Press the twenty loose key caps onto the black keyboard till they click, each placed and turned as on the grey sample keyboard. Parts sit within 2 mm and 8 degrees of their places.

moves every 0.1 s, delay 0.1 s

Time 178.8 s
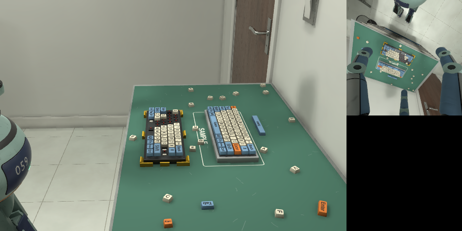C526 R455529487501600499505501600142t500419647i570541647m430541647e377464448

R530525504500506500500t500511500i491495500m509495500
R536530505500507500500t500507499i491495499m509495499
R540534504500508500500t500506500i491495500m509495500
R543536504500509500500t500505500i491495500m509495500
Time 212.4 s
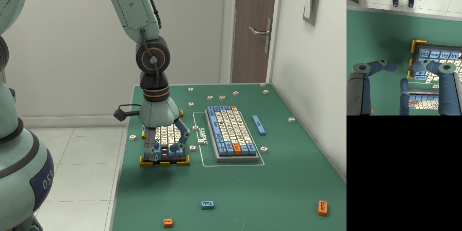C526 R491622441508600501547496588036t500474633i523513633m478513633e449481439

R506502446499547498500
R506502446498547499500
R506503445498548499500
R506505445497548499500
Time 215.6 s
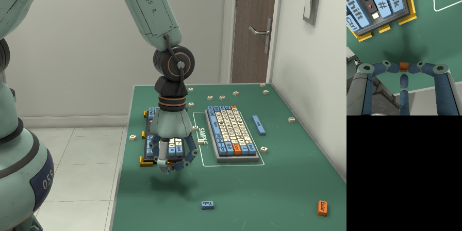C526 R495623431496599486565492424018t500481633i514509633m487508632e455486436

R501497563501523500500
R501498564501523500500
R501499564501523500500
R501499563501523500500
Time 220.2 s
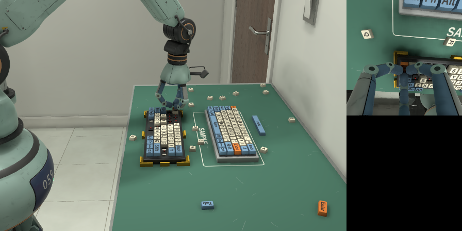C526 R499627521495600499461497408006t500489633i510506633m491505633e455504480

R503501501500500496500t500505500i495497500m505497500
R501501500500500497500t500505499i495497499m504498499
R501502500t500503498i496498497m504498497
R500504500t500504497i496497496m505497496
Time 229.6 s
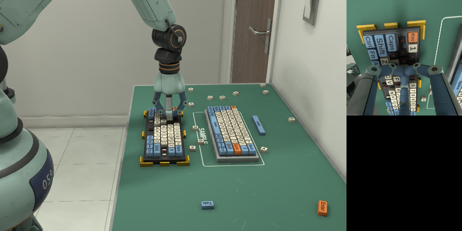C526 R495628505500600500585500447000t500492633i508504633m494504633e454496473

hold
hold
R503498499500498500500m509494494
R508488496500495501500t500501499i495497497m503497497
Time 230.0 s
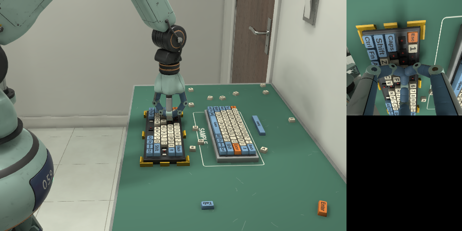C526 R495628505501600500585500447000t500493631i508504632m495503631e454496473

R519485490500487500500t500491500i505504499m492504500
R529489483500480500500t500484502i512508500m485508501
R539494478500473500500t500485502i513508501m485508501
R545496475500469500500t500491500m490506501
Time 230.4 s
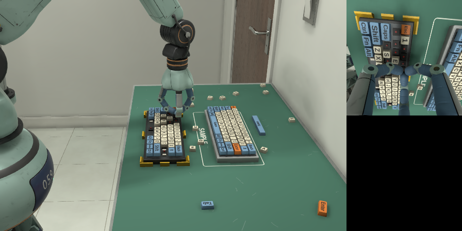C526 R503623500500600500593500464011t500485633i511507631m489506632e455495468

R547498474500467500500
R547499473500467499500
R547500473500467499500
R549501473500465499500
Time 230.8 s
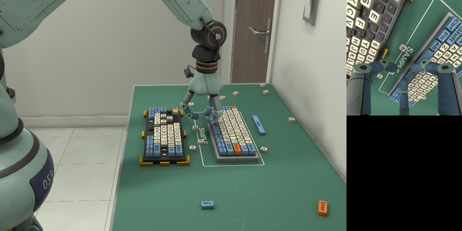C526 R523622489500600500599500511031t500476633i520512633m479512633e464502462

R548502473500465499500
R549503472500465499500
R549505473500466499500
R548507473500466499500
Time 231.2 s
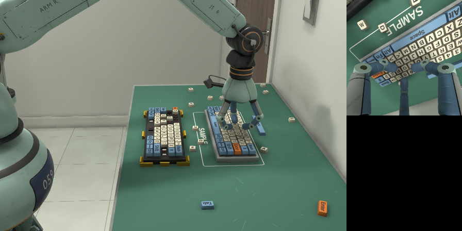C526 R545623477500600500580500560032t500476633i521512633m479512633e474514456

R539509478500472499500
R528510484500480499500
R515506492500489499500
hold
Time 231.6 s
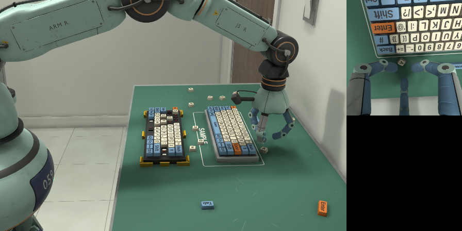C526 R562626467499600500549500587032t500476633i521512633m479512633e483531451

R500500500
hold
R500502500
R499512500
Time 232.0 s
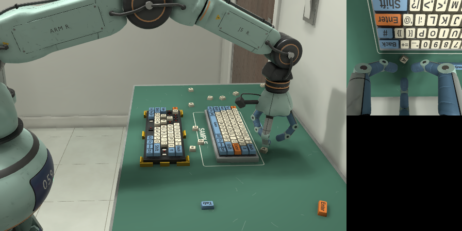C526 R563627466500600500547500588032t500476633i521512633m479512633e483533451

R498522500500499500500
R499520500
R500511500
R500504500
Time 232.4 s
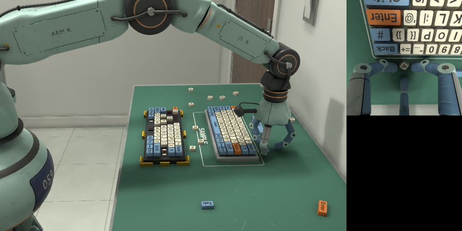C526 R562634466500600500546500589032t500476633i521512633m479512633e484536451

R500501500
hold
hold
Rt500506500i495497500m505497500
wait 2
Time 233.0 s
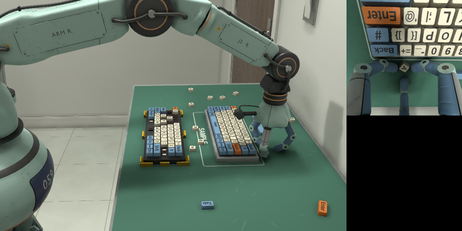C526 R562635466500600500546500589030t500477633i520512633m480512633e485537451

Rt500503500i496498500m504498500
R502500500t500499500i498499499m502499499
R505500500t500499499
R507500500t500501499i498498499m501499499
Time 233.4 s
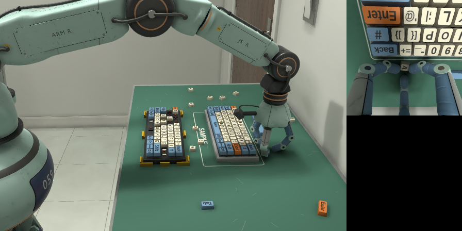C526 R563635466500600500546500589019t500482633i515510633m485509633e485537451

R506500500
R504500500
hold
hold
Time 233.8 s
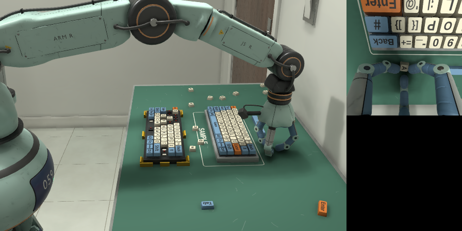C526 R565635466500600500546500589018t500481632i515509633m486508632e485541451

hold
Rt500501500i499499499
Rt500500499i500499500
Rt500498500i502501500m498501500
Rt500495500i504502500m496502500
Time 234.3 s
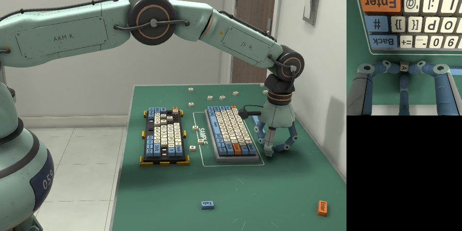C526 R565635466500600500546500589018t500481633i515509633m486508632e485541451

Ri506503500m495503500
Ri504502500m495503501
hold
hold
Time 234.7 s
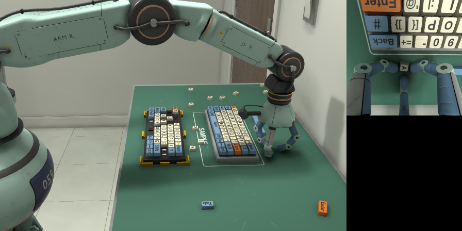C526 R565635466500600500546500589029t500477633i519511633m482510632e485541451

R500497500
R500492500
R500486500
R500481500
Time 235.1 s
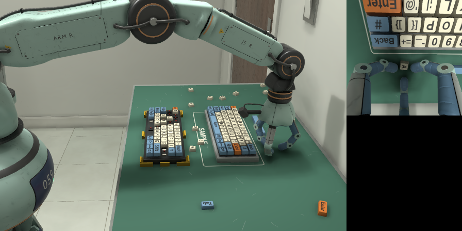C526 R565633466500600500546500589031t500476633i520512633m480511633e485540451

R500483500
R499492500
hold
hold
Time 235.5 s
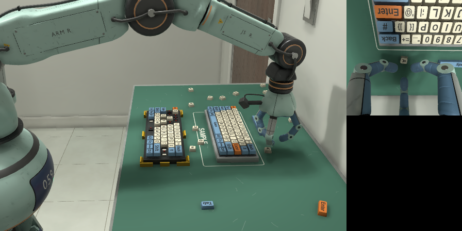C526 R565627466500600500546500589031t500476633i520512633m480511633e484536451

R501496500500501500500t500498500i502501500m498502500
R500494500500503500500
R499498499500507499500t500498500m498501500
R499505499499511500500
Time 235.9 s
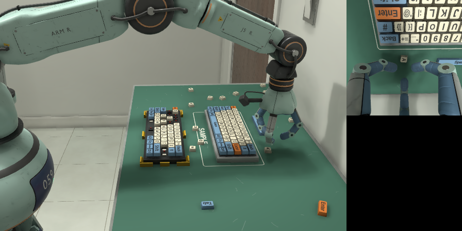C526 R565625466500600500549500587034t500475633i521513633m478513633e484535451

R499505499499509500500
R499502499500503500500
hold
R500500500
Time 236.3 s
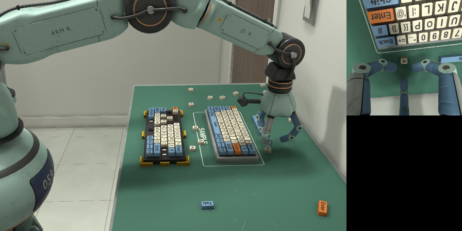C526 R565627465500600500557500582035t500474633i522513633m478513633e484535451

R501502500t500506500i495497499m505497500
R500512500
R500522500t500505500
R500520500t500503500i496497500m505497500
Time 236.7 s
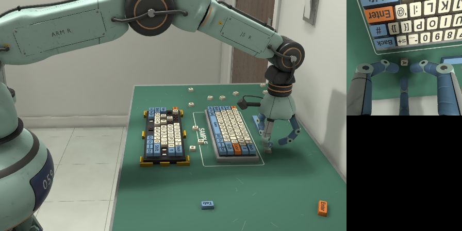C526 R565630465500600500557500582026t500479633i518511632m481511633e485536451

R500512500t500503500i496498500
R500504500t500503500
Rt500500499i499499499m502499499
hold
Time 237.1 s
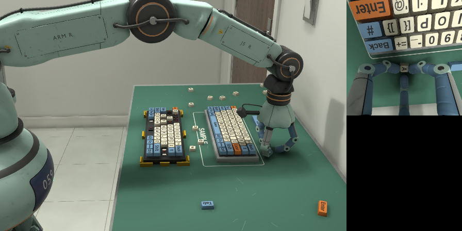C526 R565635465500600500557500582019t500482633i515509633m486508633e485540451

hold
R499493501500501500500t500501500i499498500m501499500
R497486502500502500500i499499500
R488479507500507500500
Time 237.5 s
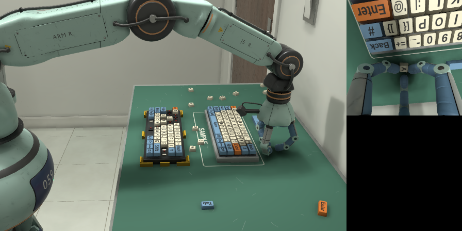C526 R564632466500600500558500581018t500481633i515509633m487507632e485537451

R477477513500512500500
R465479520500518500500
R457483525500523501500i499498499
R454486527500525501500t500502499
